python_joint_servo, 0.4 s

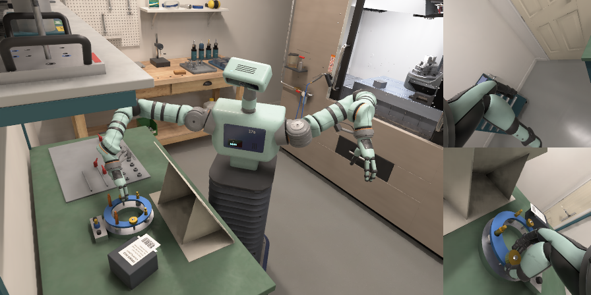R joints 20 99 -24 100 135 -54 -29, 451 -427 75, 0 0 -100, 73 69 -1, 29, tips 13 21 103, 20 62 105, 5 63 104. L joints 77 140 -51 128 127 -80 67, 330 448 304, 0 0 -100, -91 -42 0, 81, tips 13 10 103, 18 -89 104, 3 -90 105. Torso joints 227. Base. Camera 1303 157 882, -85 -18 -50, -24 97 5
right.servo_j([0.350, 1.722, -0.415, 1.753, 2.362, -0.935, -0.503])
right.gripper.move(0.029)
right.move_thumb(0.013, 0.021, 0.103)
right.move_index(0.020, 0.062, 0.105)
right.move_middle(0.005, 0.063, 0.104)
left.servo_j([1.347, 2.449, -0.882, 2.240, 2.211, -1.394, 1.173])
left.gripper.move(0.081)
left.move_thumb(0.013, 0.010, 0.103)
left.move_index(0.018, -0.089, 0.104)
left.move_middle(0.003, -0.090, 0.105)
torso.move(0.227)
base.move(0.000, 0.000, 0.000)

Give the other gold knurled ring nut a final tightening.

right.gripper.move(0.039)
right.move_thumb(0.012, 0.014, 0.105)
right.move_index(0.020, 0.065, 0.105)
right.move_middle(0.005, 0.065, 0.105)
